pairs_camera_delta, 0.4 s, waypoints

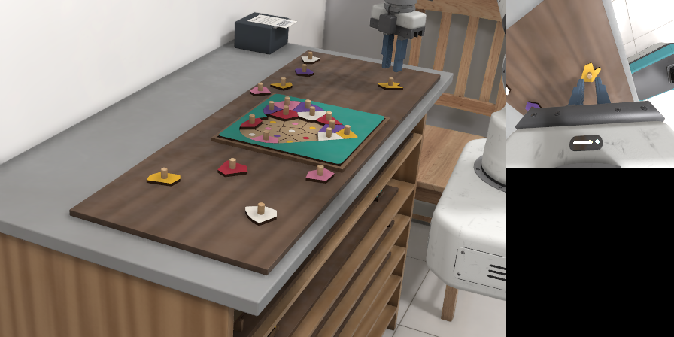R 301 -225 1765, -4 90 44, 67 35 -65, 20. Camera 617, 4 -90 -44

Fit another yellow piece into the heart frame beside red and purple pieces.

position x=+1 y=+22 z=+14 rotation rx=-0.1 ry=+0.1 rz=+0.0
